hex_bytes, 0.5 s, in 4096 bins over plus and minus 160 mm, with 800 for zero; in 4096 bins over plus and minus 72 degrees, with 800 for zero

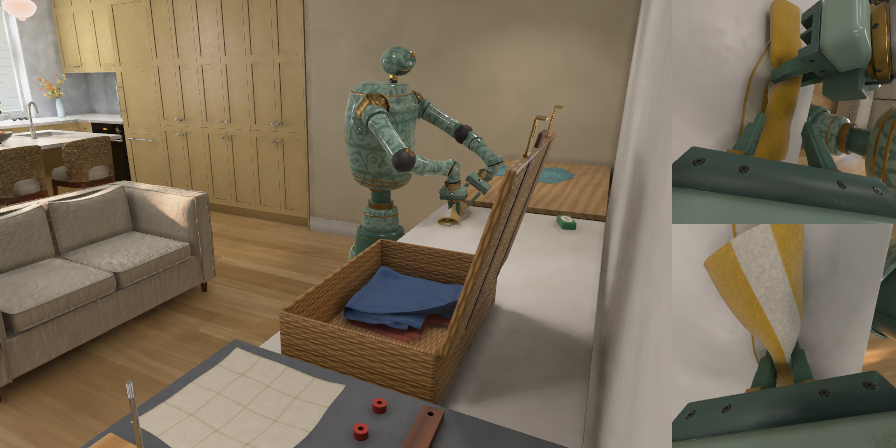R 520 601 2044, 15 98 10, -87 8 49, 19. L 573 554 2103, -64 76 -11, -73 -56 39, 52. Base. Camera 1405, 0 30 95, 100 1 0

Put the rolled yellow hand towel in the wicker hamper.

8017DF7FA72181481ADE073389864E92A7CB87977A800800800
